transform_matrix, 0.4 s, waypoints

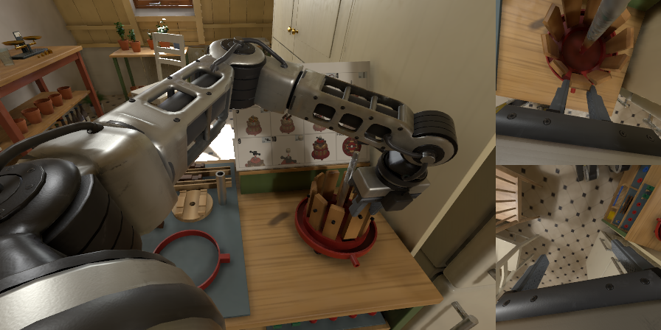R 369 -283 429, 0 0 -100, 0 100 0, 110. L 495 185 171, 14 23 -96, 85 -52 0, 31. Base. Head 52 37. Camera 94 68 539, 50 63 -60, 78 -62 0
right matrix: -1.000 0.000 0.000 0.369 0.000 1.000 0.000 -0.283 0.000 0.000 -1.000 0.429; gripper: 0.110
left matrix: 0.504 0.853 0.137 0.495 0.822 -0.522 0.225 0.185 0.264 -0.001 -0.965 0.171; gripper: 0.031
base: 0.000 0.000 0.000
head: 0.900 0.640

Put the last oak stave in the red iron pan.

left matrix: 0.509 0.850 0.137 0.496 0.821 -0.527 0.218 0.185 0.258 0.001 -0.966 0.162; gripper: 0.021
